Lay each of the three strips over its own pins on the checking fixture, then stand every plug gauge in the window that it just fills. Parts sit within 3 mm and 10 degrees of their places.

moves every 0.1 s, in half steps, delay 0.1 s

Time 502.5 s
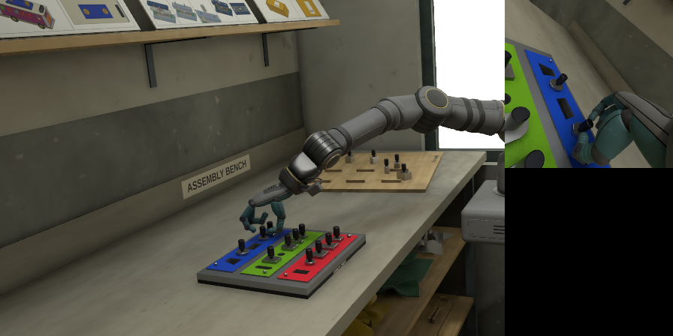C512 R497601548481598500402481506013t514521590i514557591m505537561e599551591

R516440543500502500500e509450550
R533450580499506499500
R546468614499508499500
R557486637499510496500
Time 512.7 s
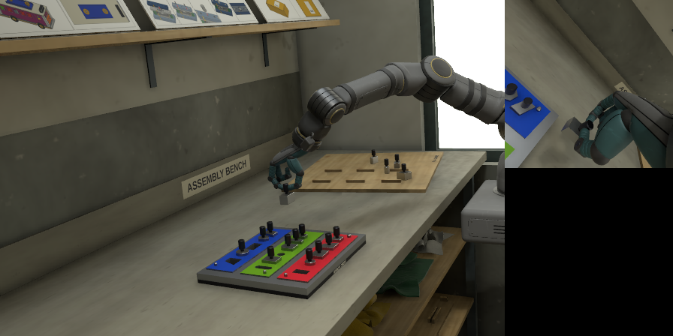C512 R513586573498600502416498555003t515527590i516548592m505537553e604535602

B500515500
B500530500
B500544500
B500554500
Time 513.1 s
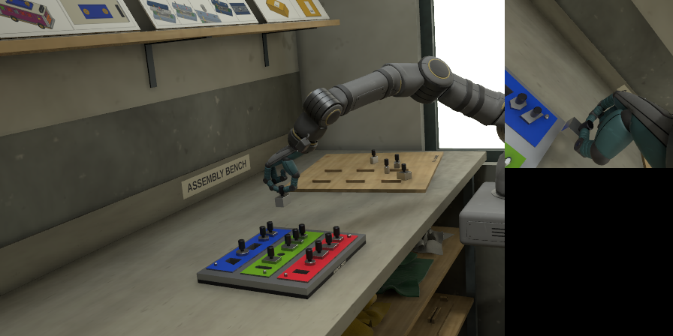C512 R509585567498600501416498555003t515527590i516548592m505537553e601535597

B500559499
B501557499
B501550500
B500538500
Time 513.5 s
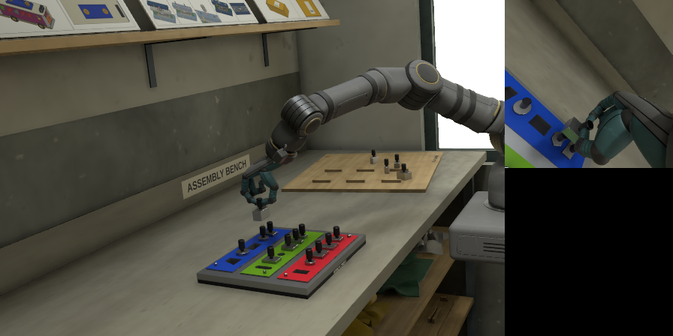C512 R498586549498600502416498555003t515527590i516548592m505537553e590535578

B500523500
hold
hold
hold
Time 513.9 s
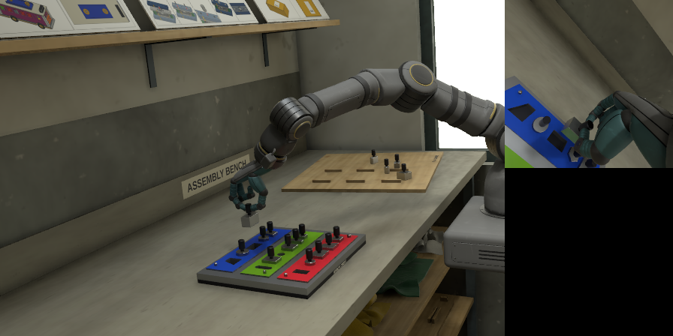C512 R493585540498600502416498555003t515527590i516548592m505537553e584534569

hold
hold
hold
R501520499503500503500
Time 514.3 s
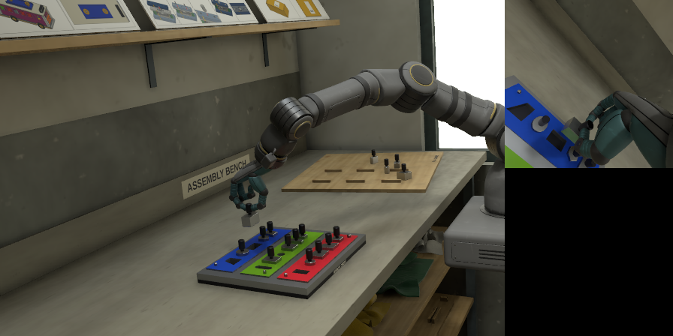C512 R493586540498600502416498555003t515527590i516548592m505537553e584535569

R503540497504500504500
R503554497504502504500
R503550497
R501536501
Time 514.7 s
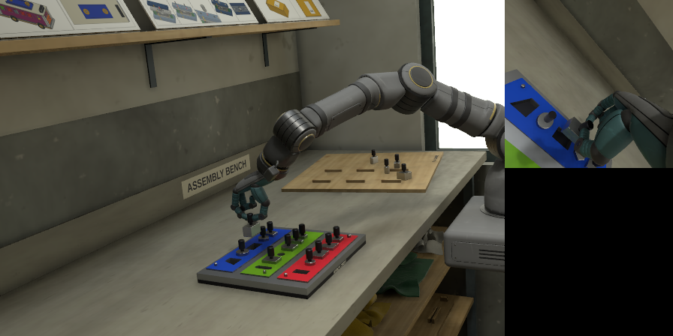C512 R493592539496600504417495555003t515527590i516548592m505537553e584535568

R501520501
hold
hold
hold
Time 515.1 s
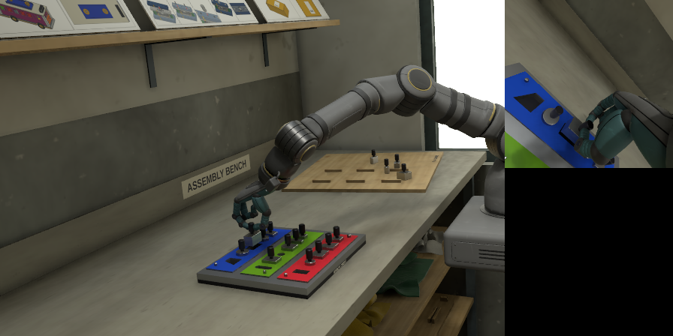C512 R493596539496600504417495555003t515527590i516548592m505537553e583536568

hold
hold
hold
hold
R503498503
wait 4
R501500501501498501500
R501502501500498503500i501493496m500501499
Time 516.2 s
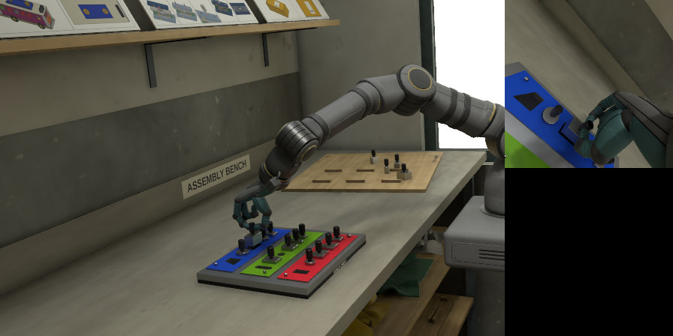C512 R493596539496600504417495555003t515527590i516548592m505537553e583536568

R501504501
R501504501
R500506500
R500506500
